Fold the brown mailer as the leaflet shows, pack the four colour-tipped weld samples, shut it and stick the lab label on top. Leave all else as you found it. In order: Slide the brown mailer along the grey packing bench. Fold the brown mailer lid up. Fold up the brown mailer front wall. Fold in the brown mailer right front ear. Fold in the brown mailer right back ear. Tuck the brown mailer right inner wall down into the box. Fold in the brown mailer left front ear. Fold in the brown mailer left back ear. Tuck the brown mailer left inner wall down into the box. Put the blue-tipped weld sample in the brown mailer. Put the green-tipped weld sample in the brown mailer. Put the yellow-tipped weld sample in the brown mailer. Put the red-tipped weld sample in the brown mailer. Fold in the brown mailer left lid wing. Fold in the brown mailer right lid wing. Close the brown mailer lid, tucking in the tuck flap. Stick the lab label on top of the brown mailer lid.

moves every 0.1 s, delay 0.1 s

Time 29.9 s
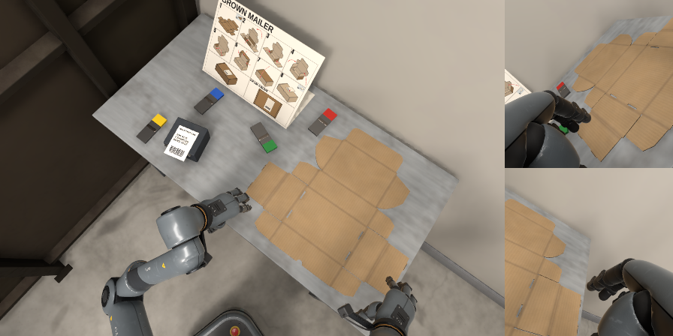C572 R575693230500600501581500559096t517487622i529606624m506607625r482607621e583655130 L486706282501600500419500441096t517513622i529394623m506393625r482393621e413721232

hold
R500497500 L500497500
R500490500e500491500 L500490500e500491500
R500482500e500482500 L500482500e500482500
R499476499e500477500 L500477499e500478500
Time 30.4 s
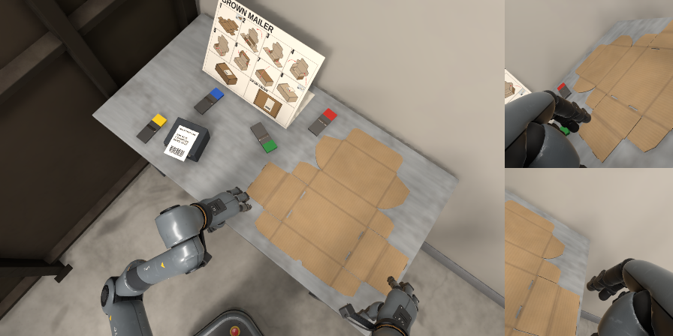C572 R575689230500600501581500559096t517487622i529606624m506607625r482607621e583651130 L486702282501600500419500442096t517513622i529394623m506393625r482393621e413717233

R499476499e500478500 L500476499e500478501
R500478500e500479500 L500478500e500478500
R501485500e501481500 L500484500e499482497
R500493500
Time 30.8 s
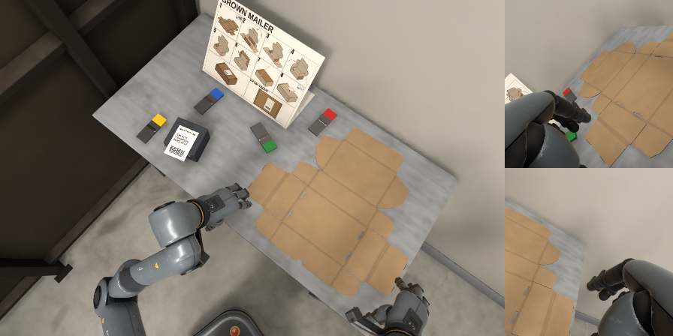C572 R575680230500600501581500559096t517487622i529606623m506607625r482607621e583642130 L486693282501600500419500441096t517513622i529394623m506393625r482393621e413707232

R500499500
hold
hold
hold
